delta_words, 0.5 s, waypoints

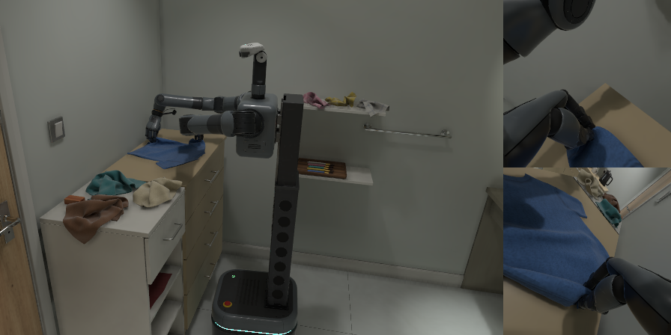R -530 749 2180, -15 97 17, -20 14 -97, 0, tips 17 38 125, 24 53 125, 6 53 127, -13 48 121. L -266 745 2214, 6 94 34, -16 34 -93, 0, tips 15 -40 124, 24 -50 125, 6 -52 125, -13 -48 121. Base. Camera 1735, 2 38 92, 100 -5 0

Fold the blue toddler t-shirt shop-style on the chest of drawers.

R open 47t500477498i502526499m500526497r497530500 Lt508461478i498523488m500512493r500500500 B500500500
